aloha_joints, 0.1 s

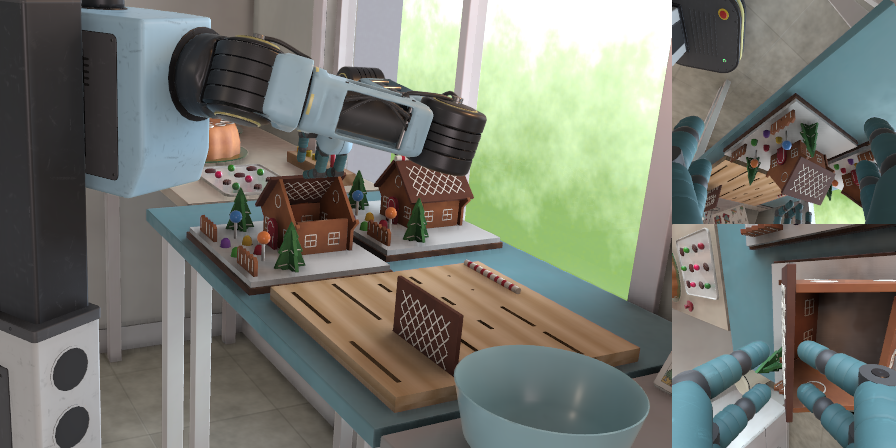R joints 69 50 -73 111 -100 53 -3, 511 -55 1000, 32 59 -74, -37 -65 -67, 19, tips 19 -18 131, 19 18 131, -19 18 131, -19 -18 131. L joints 114 95 -106 121 -68 80 39, 383 308 1045, 11 -43 -90, 97 23 1, 112, tips 19 66 131, 19 -66 131, -19 -66 131, -19 66 131. Torso joints 719. Base. Camera -783 -903 1352, 82 50 -29, 54 -84 6
[1.984, 1.661, -1.847, 2.116, -1.184, 1.405, 0.686, 1.00, 0.019, 0.066, 0.131, 0.019, -0.066, 0.131, -0.019, -0.066, 0.131, -0.019, 0.066, 0.131, 1.200, 0.872, -1.277, 1.939, -1.752, 0.927, -0.048, 0.17, 0.019, -0.018, 0.131, 0.019, 0.018, 0.131, -0.019, 0.018, 0.131, -0.019, -0.018, 0.131, 0.719, 0.000, 0.000, 0.000]

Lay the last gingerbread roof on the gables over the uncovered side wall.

[1.984, 1.661, -1.846, 2.116, -1.184, 1.406, 0.687, 1.00, 0.019, 0.066, 0.131, 0.019, -0.066, 0.131, -0.019, -0.066, 0.131, -0.019, 0.066, 0.131, 1.326, 0.790, -1.310, 1.879, -1.703, 1.107, -0.003, 0.18, 0.019, -0.018, 0.130, 0.019, 0.018, 0.131, -0.019, 0.019, 0.131, -0.019, -0.018, 0.131, 0.719, 0.000, 0.000, 0.000]
